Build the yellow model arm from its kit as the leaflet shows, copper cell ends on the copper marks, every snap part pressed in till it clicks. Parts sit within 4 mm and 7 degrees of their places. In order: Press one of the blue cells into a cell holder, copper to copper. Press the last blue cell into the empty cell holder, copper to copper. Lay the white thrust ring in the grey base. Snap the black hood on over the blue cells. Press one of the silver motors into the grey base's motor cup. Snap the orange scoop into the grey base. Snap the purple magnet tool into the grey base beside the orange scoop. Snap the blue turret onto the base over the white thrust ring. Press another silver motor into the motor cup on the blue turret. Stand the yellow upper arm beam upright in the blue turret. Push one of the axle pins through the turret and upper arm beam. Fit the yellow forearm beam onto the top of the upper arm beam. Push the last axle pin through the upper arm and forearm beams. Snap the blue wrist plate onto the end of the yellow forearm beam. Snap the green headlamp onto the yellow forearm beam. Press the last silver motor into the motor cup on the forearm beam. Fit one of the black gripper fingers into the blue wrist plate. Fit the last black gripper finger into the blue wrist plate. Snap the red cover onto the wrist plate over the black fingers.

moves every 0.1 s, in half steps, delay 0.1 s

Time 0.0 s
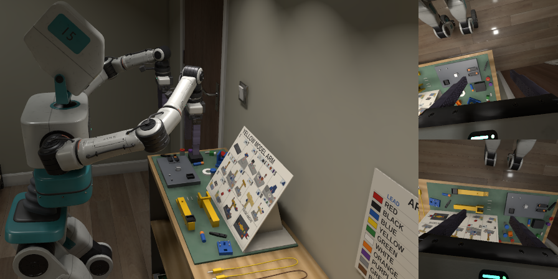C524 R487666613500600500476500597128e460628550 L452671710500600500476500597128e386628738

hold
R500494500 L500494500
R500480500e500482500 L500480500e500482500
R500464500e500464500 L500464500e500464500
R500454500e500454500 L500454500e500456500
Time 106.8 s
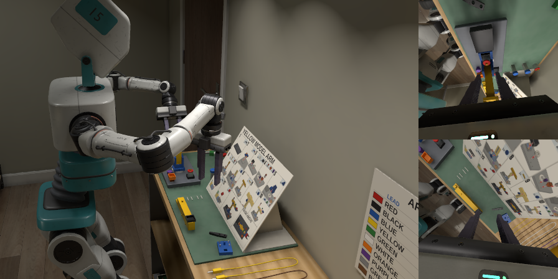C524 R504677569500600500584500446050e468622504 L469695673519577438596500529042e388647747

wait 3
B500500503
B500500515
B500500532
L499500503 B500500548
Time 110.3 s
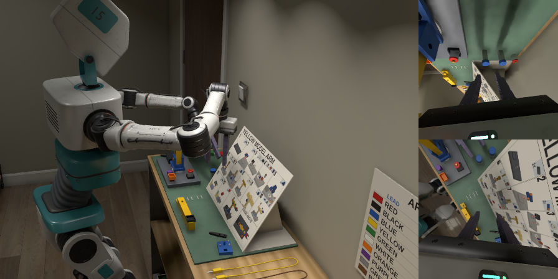C524 R510677602500600500595500470050e492622530 L509700652540565435585500552042e412659720

L500514500499498498500
hold
hold
hold
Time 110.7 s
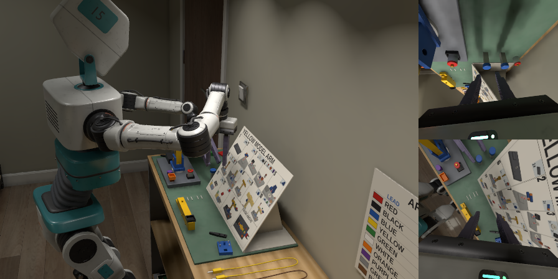C524 R510677602500600500595500470050e492622530 L509703651541564435585500553042e411661720

hold
L500508500
L500518500
L500526500
L500530500
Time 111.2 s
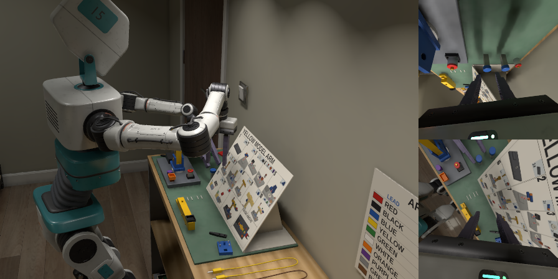C524 R510677602500600500595500470050e492622530 L509707651541564435585500553042e411663719

L500526500
L500518500
hold
hold
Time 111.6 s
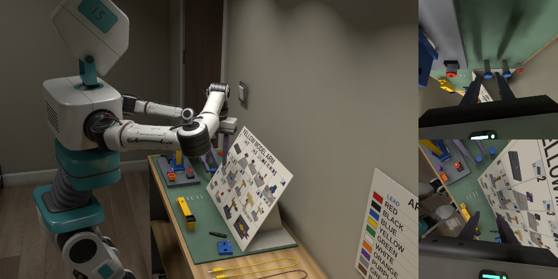C524 R510677602500600500595500470050e492622530 L509711651541564435585500553042e410665718

L500500500500502500472
hold
hold
hold
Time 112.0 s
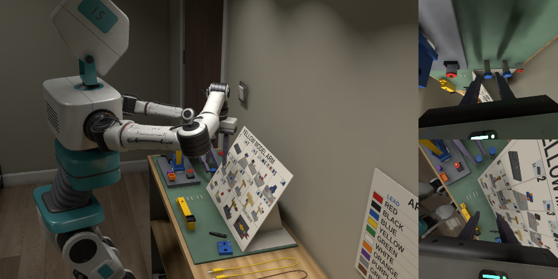C524 R510677602500600500595500470050e492622530 L509711651540564435585500552030e411665718

hold
hold
L500496500
L500480500
L500462500
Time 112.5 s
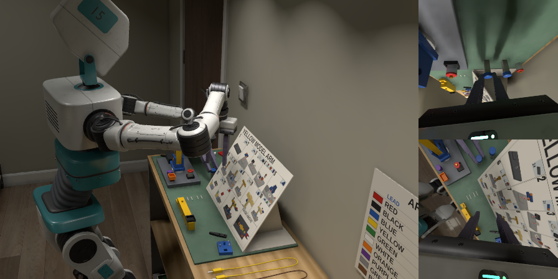C524 R510677602500600500595500470050e492622530 L509710651540564435585500552025e411664718

L500450500
L500448500e504468511
L500466500
hold
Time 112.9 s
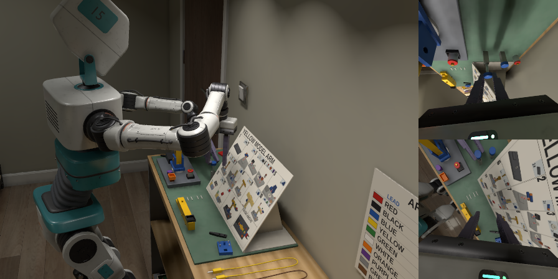C524 R510677602500600500595500470050e492622530 L509700651540564435585500552025e411659720

hold
L500500500
L500494500
L500472500498498501500
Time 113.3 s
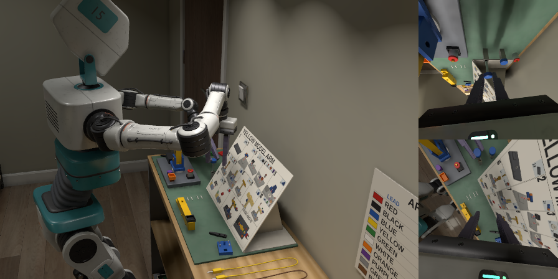C524 R510677602500600500595500470050e492622530 L509699651540564435585500552025e411659720

L499446498492498501500
L498426494478494503500
L499418490462486507500
L497428491457478515500
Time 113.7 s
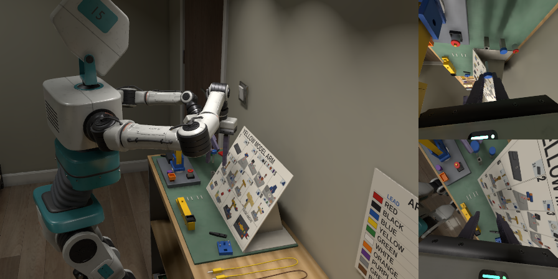C524 R510677602500600500595500470050e492622530 L509686650542557429583508556025e411657722

L495442491455474524500e479510514
L495450493455474528500e479508514
L494450494455476528500e479506514
L490452495455478530500
